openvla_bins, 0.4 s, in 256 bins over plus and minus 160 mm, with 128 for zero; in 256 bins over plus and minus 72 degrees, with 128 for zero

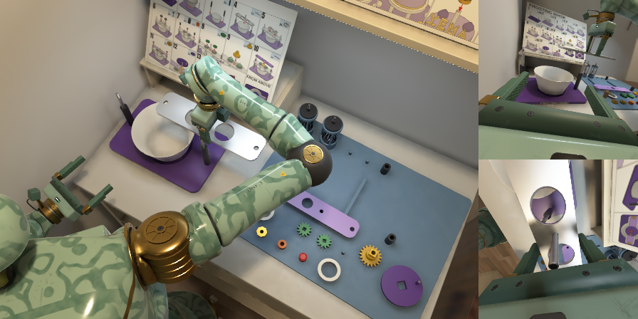R -61 -84 1136, 5 44 90, 52 -78 35, 75. L -384 40 1164, 69 -67 25, 72 62 -33, 110. Base. Camera 2025, -4 -44 -90

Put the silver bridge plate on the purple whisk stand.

56 105 145 128 127 127 150 128 128 128 128 128 128 255 128 128 128
